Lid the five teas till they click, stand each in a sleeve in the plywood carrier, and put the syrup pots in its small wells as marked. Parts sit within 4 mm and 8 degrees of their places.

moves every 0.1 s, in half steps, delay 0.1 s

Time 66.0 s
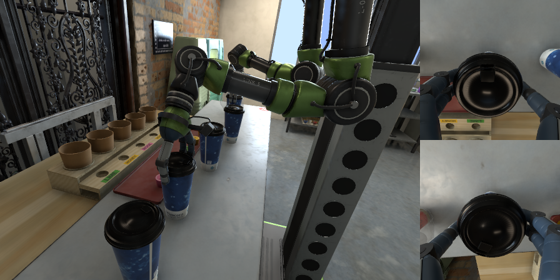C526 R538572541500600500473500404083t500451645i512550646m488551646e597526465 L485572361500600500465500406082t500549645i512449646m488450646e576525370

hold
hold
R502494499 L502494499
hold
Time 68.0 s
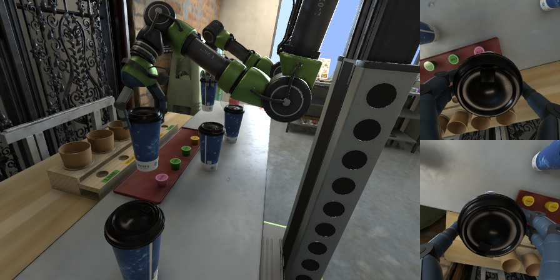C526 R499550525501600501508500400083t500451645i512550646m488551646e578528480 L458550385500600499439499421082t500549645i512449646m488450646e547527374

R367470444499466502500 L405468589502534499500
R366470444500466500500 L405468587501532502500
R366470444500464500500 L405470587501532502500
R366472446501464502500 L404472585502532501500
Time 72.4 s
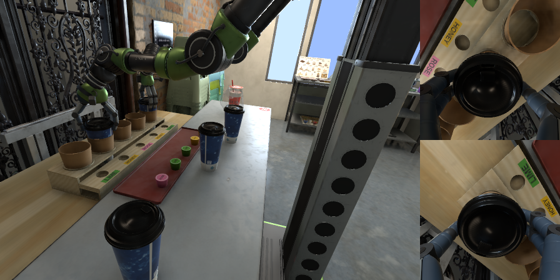C526 R429578506500600500564500423083t500450645i512550646m488551646e526509484 L407578426500600500406500467083t500549645i512449646m488450646e502508396

R504498499t500498500i500502500m500502500 Lt500502500i500498500m500498500
Rt500497500i500502500m500502500 Lt500502500i500497500m500497500
Rt500497500i500503500m500503500 Lt500503500i500497500m500497500
Rt500488500i500511500m500510500 Lt500512500i500490500m500489500
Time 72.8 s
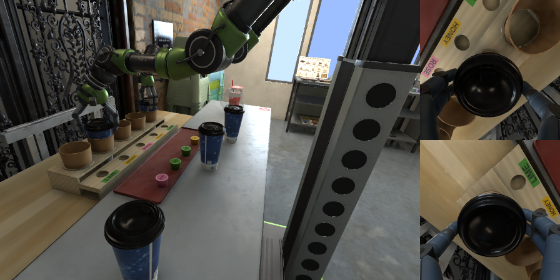C526 R429578506500600500564500423090t500447645i512553646m488554646e526509484 L407578426500600500406500467089t500553645i512446646m488447646e502508396

Rt500491500 Lt500510500i500492500m500492500
Rt500494500i500505500m500504500 Lt500506500i500496500
hold
Ri500498500
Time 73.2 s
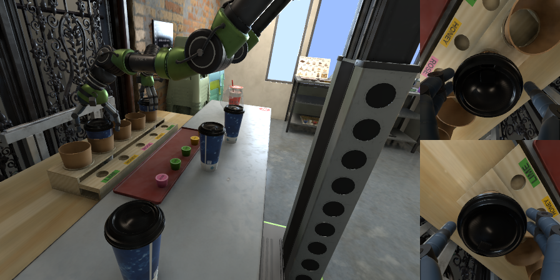C526 R429578506500600500564500423108t500438645i512562646m488562646e526509484 L407578426500600500406500467107t500562645i512438646m488439646e502508396

Lm500500501
hold
hold
Lm500501500
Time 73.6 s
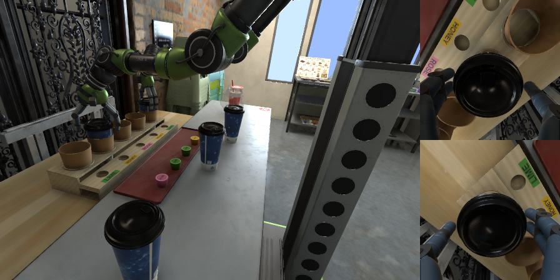C526 R429578506500600500564500423107t500437645i512561646m488562646e526509484 L407578426500600500406500467107t500562645i512438646m488438647e502508396

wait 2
R502486499 L502482499
R502470499 L503460497
R504440499 L508428490500498500500
R512418497 L518406475500496500500
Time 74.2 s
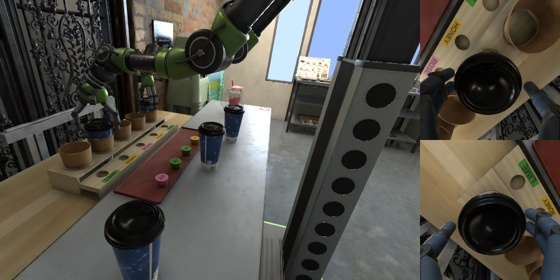C526 R429577506500600500564500423107t500437645i512561646m488562646e526509484 L407576426500600500406500467106t500562645i512438646m488439647e502508396

R543418489 L538418440500490500500
R577434480 L559444408500484500500
R606458472 L574472381500480500500
R622474468 L582484371500480500500
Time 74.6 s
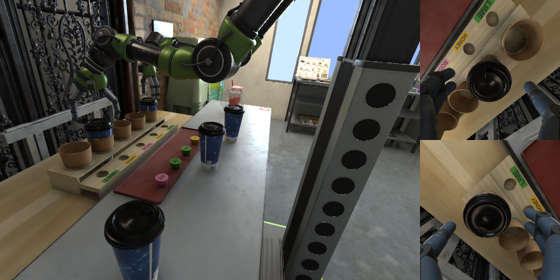C526 R434565505499600500564501423107t500437645i512561646m488562646e532513483 L411564419499600500407499463106t500562645i512438646m488439647e508513391

R630486466 L585488368499480498500
R632490466 L583490369499480498500
R630492466 L583490369499478498500
R630490466 L584492369499478498500
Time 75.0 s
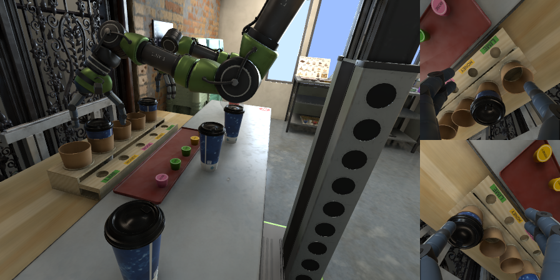C526 R453562500499600500564501423107t500437645i512561646m488562646e550522481 L424562398499600501412500453106t500562645i512438646m488439647e522521382

R630490466 L583490369500478500500
R632490466 L583490369500478500500
R632490466 L583490369498480501500
R630490468 L583490369498480499500
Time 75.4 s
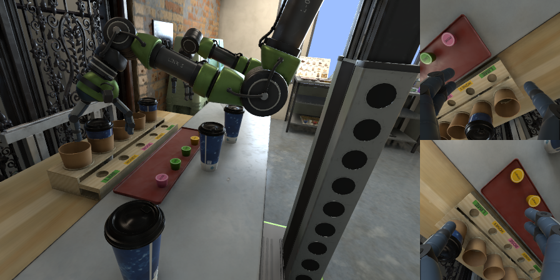C526 R473560494499600500564501423107t500437645i512561646m488562646e569527479 L437560377499600501418500442106t500562645i512438646m488439647e535526375

R630490468 L582490369498480499500
R628492469 L582490371499478498500
R630492466 L582492371499478498500
R630494466 L583492369498478499500
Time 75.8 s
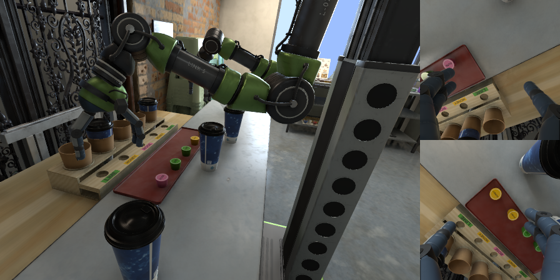C526 R494559489499600500564501423107t500437645i512561646m488562646e588527479 L450559356499600501425500433106t500562645i512438646m488439647e546527372

R630494468 L583494369498478501500
R630494468 L583494369498480501500
R624494470 L581494373498480501500
R615496472 L576494381498480499500
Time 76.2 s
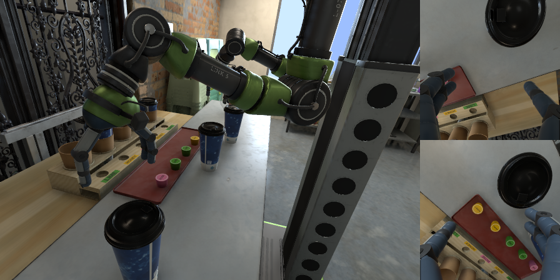C526 R514558484499600501564501423107t500437645i512561646m488562646e609524483 L463558335499600501434500425106t500562645i512438646m488439647e554528372

R591498478 L563494401498484499500
R566498485 L547496426498488499500
R539498490 L528498457
L513500480
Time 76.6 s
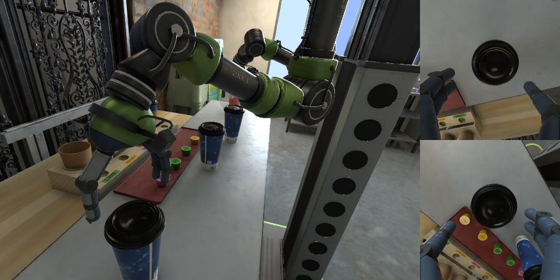C526 R530557480499600500564501423107t500437645i512561646m488562646e623518491 L473557318500600501441500419106t500562645i512438646m488439647e555528373

hold
L501500498500500500500
hold
hold
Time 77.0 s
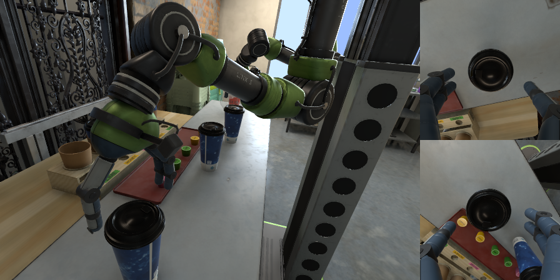C526 R532557479500600500564500423107t500437645i512561646m488562646e624517493 L475557316500600500442500418106t500562645i512438646m488439647e555528373

hold
hold
hold
R498502501 L499500502
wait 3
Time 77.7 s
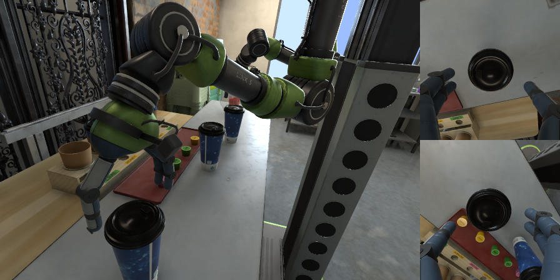C526 R532557479500600500564500423107t500437645i512561646m488562646e624517493 L475557316500600500442500418106t500562645i512438646m488439647e555528373

hold
R501510502 L502508499
R501520504 L499520498
R500538506 L499536496
R500550506 L499548496
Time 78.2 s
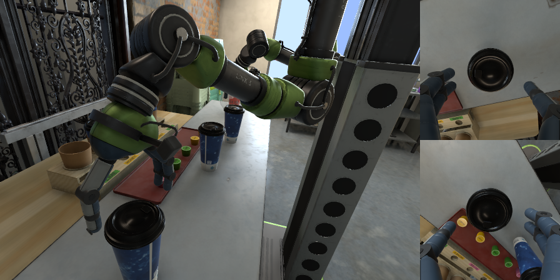C526 R532559479500600500564500423107t500437645i512561646m488562646e624517493 L474559316500600500442500418106t500562645i512438646m488439647e555528373

R499556504 L499554496
R501554502 L499554498
R502548501 L502548499
R502538501 L502538499
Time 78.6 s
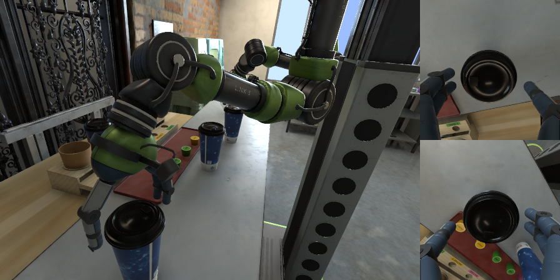C526 R531567480500600500564500423107t500437645i512561646m488562646e625516492 L474567315500600500442500418106t500562645i512438646m488439647e556528373

R502524501500500500500 L502524499
hold
hold
Rt500506500i500495500m500494500 Lt500494501i500505501m500504500
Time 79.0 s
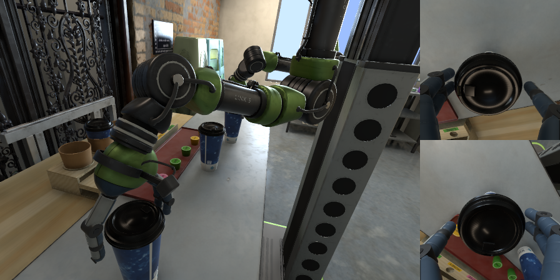C526 R532572480500600500564500423107t500437645i512561646m488562646e625516492 L474572315500600500442500418106t500562645i512438646m488439647e557528374

Rt500514500i500487500m500487500 Lt500486501i500513501m500512500
Rt500514500i500487500m500487500 Lt500487500i500513500
Rt500513500i500487500m500487500 Lt500489500i500511500m500511500
R500500500t500504501i500497501m500496501 Lt500498500i500501500m500502500
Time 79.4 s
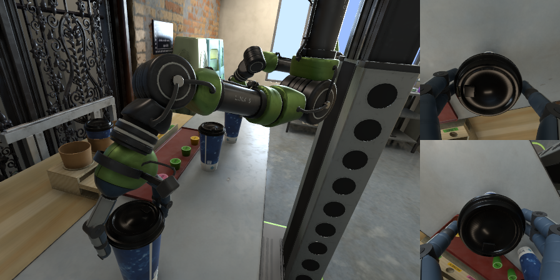C526 R532572480500600500564500423087t500447645i512552646m488552646e625516492 L474572315500600500442500418088t500552646i512448647m488447647e557528374

Rt500513501i500491501m500490501 Lt500489501i500507501m500508501
Rt500522499i500484500m500483500 Lt500479499i500515500m500515500
Rt500525498i500481500m500481500 Lt500477498i500518500m500518500
Rt500525497i500480499m500479499 Lt500476497i500520499m500520499
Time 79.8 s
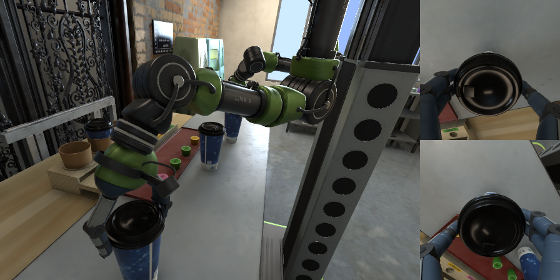C526 R532572480500600500564500423084t500449645i512550646m488551646e625516492 L474572315500600500442500418085t500551646i512448647m488448647e557528374

R502498499t500524498
hold
Lt500477498
hold
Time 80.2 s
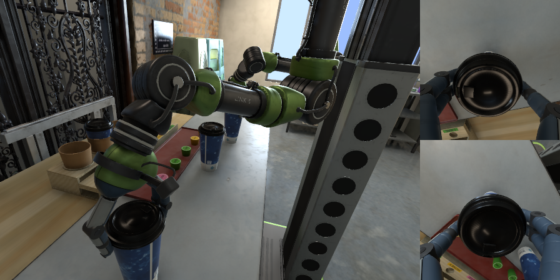C526 R531572480500600500564500423083t500450645i512550646m488551646e625516492 L474572315500600500442500418083t500549645i512449646m488449646e557528374

hold
hold
hold
R502496499 L502492501
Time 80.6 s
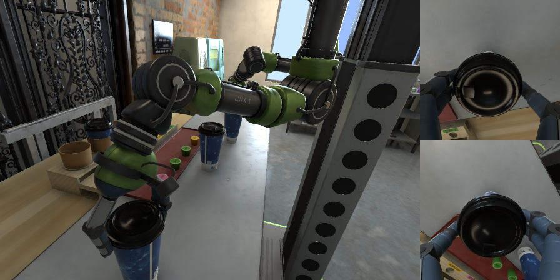C526 R531572480500600500564500423083t500450645i512550646m488551646e625516492 L474572315500600500442500418083t500549645i512449646m488449646e557528374

hold
hold
hold
hold
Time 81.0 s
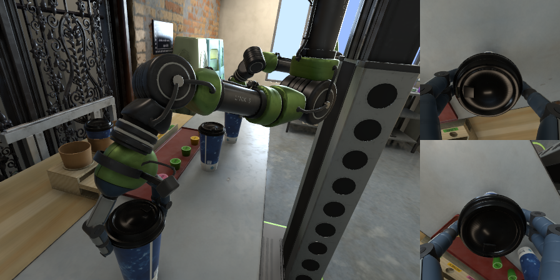C526 R531572480500600500564500423083t500450645i512550646m488551646e625516492 L474572315500600500442500418083t500549645i512449646m488449646e557528374

R502486501 L502484499
R502472501 L502472499
R498448501 L499446502
R490428501 L493422512
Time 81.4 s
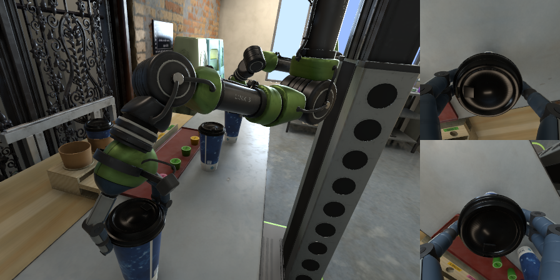C526 R531571480500600500564500423083t500450645i512550646m488551646e625516492 L474570315500600500442500418083t500549645i512449646m488449646e557528374

R461414500 L474410536500506500500
R428414500 L455416564500512500500
R396430498500498500500 L434434589500518500500
R375450497 L422452605500522500500
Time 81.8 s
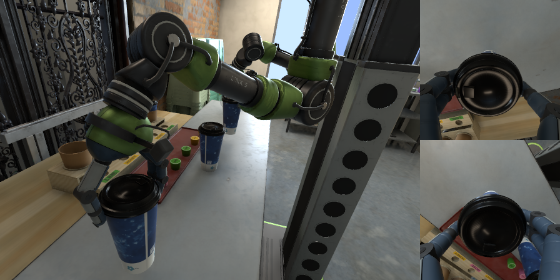C526 R527559480500600500564500423083t500450645i512550646m488551646e620519489 L471558319500600500440500420083t500549645i512449646m488449646e555528372

R365464498500496500500 L418466612502522499500
R362470501 L416470615502522499500
R364470500500496500500 L416472615502522499500
R364470500 L419470616500522500500
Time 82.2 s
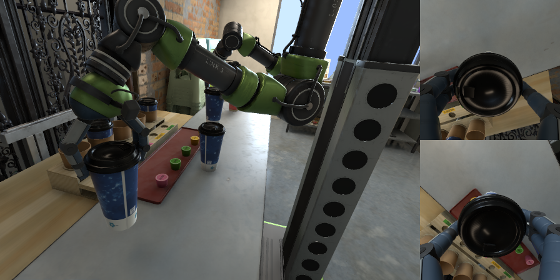C526 R506553480500600500565500424083t500450645i512550646m488551646e597526482 L458553336500600500431500427083t500549645i512449646m488450646e548527370

R363468499501496502500 L419470616500522500500
R361468499 L417470617501522502500
R363468499499496502500 L416470615502522501500
R363470499 L416470615502522501500
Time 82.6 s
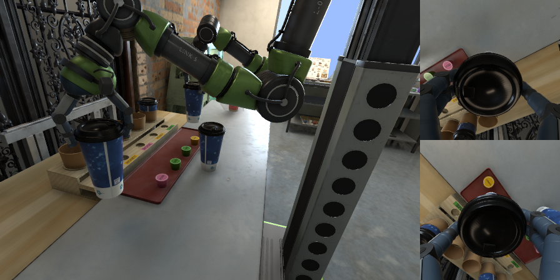C526 R484549479501600500566500425083t500450645i512550646m488551646e574527478 L444549354500600499423500436083t500549645i512449646m488450646e537526371

R363470499 L416470615502524501500
R364472500501496502500 L414472615502524501500
R362474501 L411474612501524502500
R362478501501496502500 L406478607500522500500
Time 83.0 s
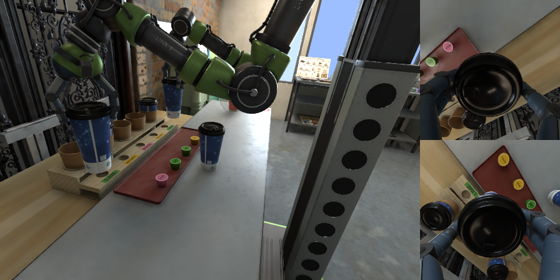C526 R461545479501600500568499426083t500450645i512550646m488551646e552523475 L430545373500600500416500446083t500549645i512449646m488450646e524523375

R362482501 L400482601500522500500
R366486502501498502500 L396486593500522500500
R377490503501498502500 L401488582502520501500
R393494503499496502500 L412492568502518501500
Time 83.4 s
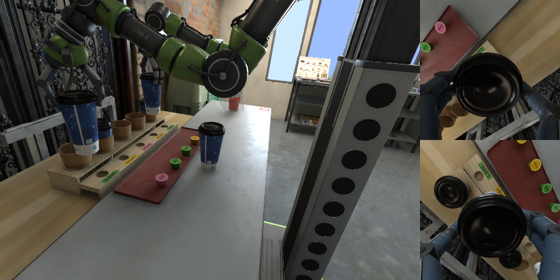C526 R439543479501600500569499428083t500450645i512550646m488551646e533513474 L414543389501600499410501457083t500549645i512449646m488450646e510516381

R422494504 L434492548501514502500
R449494501 L455494533
R473494501 L477492516
R492494500501500502500 L492492508501502502500
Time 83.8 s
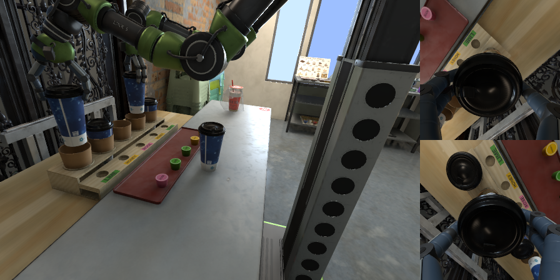C526 R423543480501600500570499429083t500450645i512550646m488551646e521504474 L401543398501600500406501465083t500550645i512449646m488450646e499509385

hold
L502494501
hold
hold
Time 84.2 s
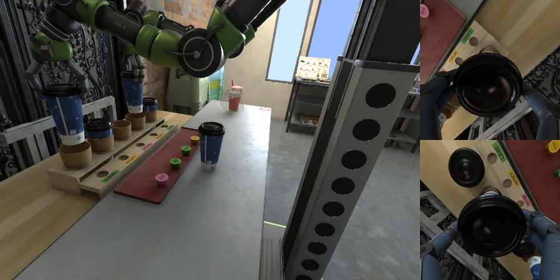C526 R422543480500600500570500429083t500450645i512550646m488551646e520503474 L400543399500600500406500466083t500549645i512449646m488450646e498508386

hold
hold
L506496500
R504496501
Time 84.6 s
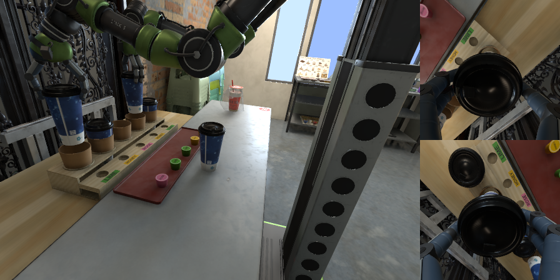C526 R422543480500600500570500429083t500450645i512550646m488551646e520503474 L400543399500600500406500466083t500549645i512449646m488450646e498508386

hold
hold
hold
hold
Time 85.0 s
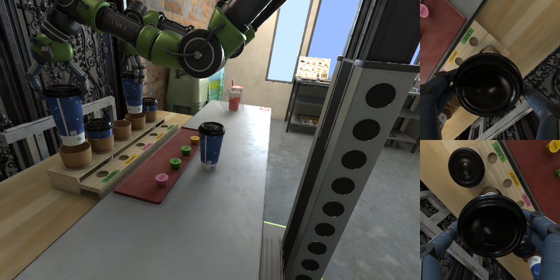C526 R422543480500600500570500429083t500450645i512550646m488551646e520503474 L400543399500600500406500466083t500549645i512449646m488450646e499508385

hold
R505502503 L504502499
R507514504 L502514499
R507536504 L502538499
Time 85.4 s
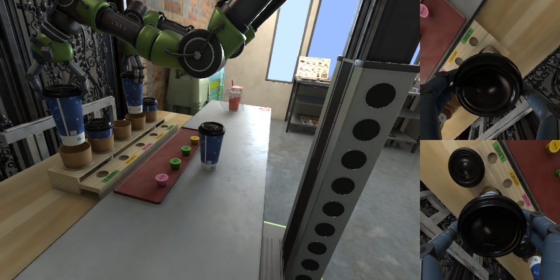C526 R422543480500600500570500429083t500450645i512550646m488551646e520504474 L400543399500600500406500466083t500549645i512449646m488450646e499508385

R507556504 L502558501
R505574503 L504574501
R504582501 L504584501
R504586501 L504588501
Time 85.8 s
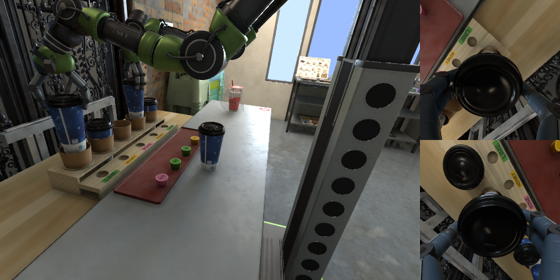C526 R422552480500600500570500429083t500450645i512550646m488551646e521505474 L400552399500600500406500466083t500550645i512449646m488450646e500509385

R504588501 L504588499
R504584501 L504584499
R504578501 L504578501
R504560499 L504562501
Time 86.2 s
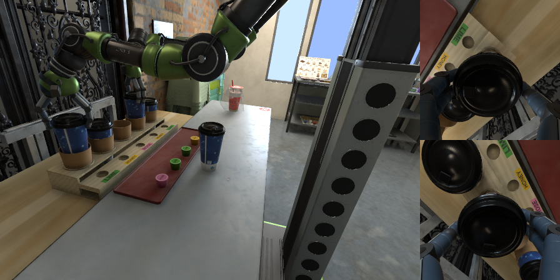C526 R422567480501600500570500429083t500450645i512550646m488551646e521505474 L400567399501600500406500466083t500549645i512449646m488450646e501510385

R504544499 L504544501
R504528501 L504528501501500502500
R504524501t500518499i500486500m500485500 L504522501t500482499i500514500m500514500
Rt500506500i500495500m500495500 L502514501t500494500i500505500m500505500
